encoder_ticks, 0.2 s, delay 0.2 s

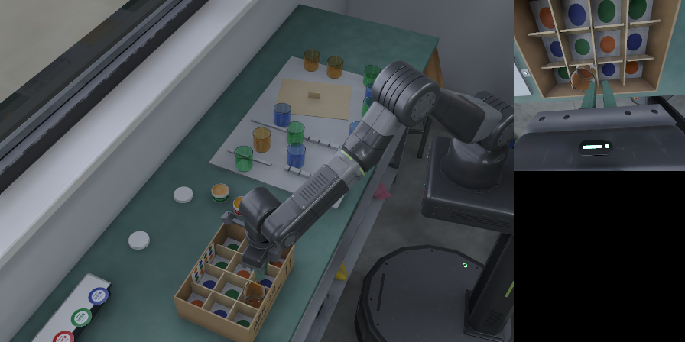R joints -51 61 56 0 62 60, 523 469 934, 0 1 -100, -17 -99 -1, 12. Torso joints 535. Base. Camera 311 1194 2066, 20 -66 -72, -96 -28 -1
1469,2743,2684,2053,2755,2735,12,535,0,0,2048

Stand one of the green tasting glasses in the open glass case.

1515,2654,2870,2054,2661,2688,12,535,0,0,2048
